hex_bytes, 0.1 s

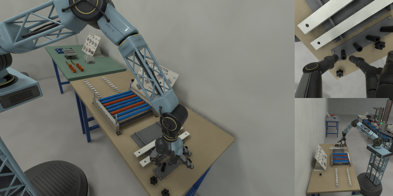R 146 600 396, 5 100 1, 99 -5 10, 31, tips 0 -29 176, 30 125 157, 0 26 178, -30 117 164. Base. Camera 1519, 6 53 84, 99 -10 0

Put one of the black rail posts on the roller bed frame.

7F77FE83D800800800D8B80080E8008008008008007F3800800800800800800800
